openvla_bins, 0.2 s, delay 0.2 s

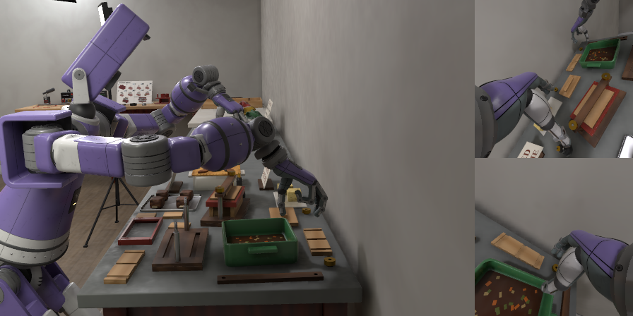R 155 129 1182, 2 98 20, 100 -1 -5, 67, tips 15 6 124, 24 88 126, 6 88 125, -10 41 66. L -24 -77 1586, 2 98 20, -83 -9 55, 96, tips 15 12 123, 24 -105 124, 6 -106 125, -10 -40 66. Base. Camera 490, -3 -98 -20

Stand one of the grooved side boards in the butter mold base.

128 128 128 128 128 128 179 128 128 128 128 128 128 128 128 128 128 128 128 128 128 128 128 128 128 255 128 128 128 128 128 128 128 128 128 128 128 128 132 130 129
